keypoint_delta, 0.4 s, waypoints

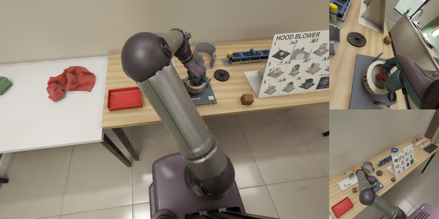R 154 568 517, 0 100 0, 93 0 -38, 18, tips 6 33 122, 25 66 125, 5 64 124, -10 43 56, -22 42 51. Base. Camera 646, 0 86 52, 100 0 0

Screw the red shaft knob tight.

R499500501484501506516501494t508491502i499508500m501506501r500499505l501498507
